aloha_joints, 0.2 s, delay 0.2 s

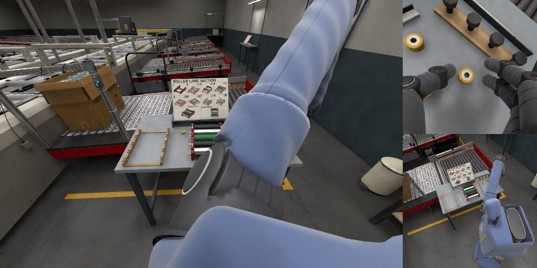R joints 31 128 -135 96 42 3 -161, -107 -1070 59, 42 -51 -75, -59 -78 21, 43, tips 0 -34 177, 15 32 178, -15 32 178. Torso joints 673. Base. Head -74 37. Camera 73 -94 653, 22 -77 -60, -96 -28 0
[0.544, 2.238, -2.350, 1.669, 0.742, 0.051, -2.812, 0.28, 0.000, -0.034, 0.177, 0.015, 0.032, 0.178, -0.015, 0.032, 0.178, 0.673, 0.000, 0.000, 0.000, -1.288, 0.640]

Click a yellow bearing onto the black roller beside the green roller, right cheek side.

[0.580, 2.195, -2.376, 1.641, 0.740, 0.028, -2.812, 0.27, 0.000, -0.033, 0.177, 0.015, 0.031, 0.178, -0.015, 0.032, 0.178, 0.673, 0.000, 0.000, 0.000, -1.287, 0.640]
